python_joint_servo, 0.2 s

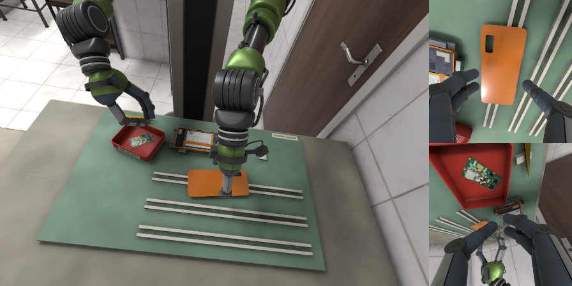R joints -2 -16 101 25 -43 -159, 441 -92 953, 8 63 -78, -96 26 11, 8, tips 0 -13 145, 12 12 147, -12 12 147. L joints -14 8 77 -17 -49 -152, 561 124 909, -2 0 -100, 99 12 -2, 67, tips 0 43 146, 12 -41 146, -12 -41 147. Torso joints 827. Base. Camera 797 59 1388, -57 7 -82, -6 99 13
right.servo_j([-0.027, -0.274, 1.771, 0.443, -0.747, -2.766])
right.gripper.move(0.008)
right.move_thumb(0.000, -0.013, 0.145)
right.move_index(0.012, 0.012, 0.147)
right.move_middle(-0.012, 0.012, 0.147)
left.servo_j([-0.249, 0.141, 1.339, -0.304, -0.861, -2.646])
left.gripper.move(0.067)
left.move_thumb(0.000, 0.043, 0.146)
left.move_index(0.012, -0.041, 0.146)
left.move_middle(-0.012, -0.041, 0.147)
torso.move(0.827)
base.move(0.000, 0.000, 0.000)

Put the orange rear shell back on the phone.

right.move_index(0.012, 0.013, 0.147)
right.move_middle(-0.012, 0.012, 0.146)
left.servo_j([-0.247, 0.144, 1.336, -0.298, -0.859, -2.655])
left.gripper.move(0.068)
